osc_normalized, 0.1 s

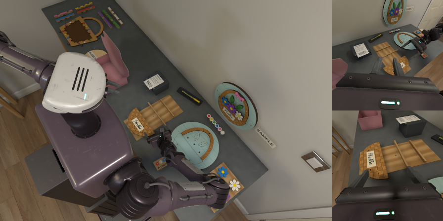R 340 90 919, 15 81 -57, 98 -19 0, 110. L 265 339 1108, 69 -51 -52, -59 -81 0, 30. Base. Camera 74 -308 2063, 30 36 -88, 81 -58 4

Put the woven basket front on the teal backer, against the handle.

[-0.091, 0.106, -0.011, -0.001, -0.003, 0.082, -1.00, 0.000, 0.000, 0.000, 0.000, 0.000, 0.000, 0.45, 0.000, 0.000, 0.000]
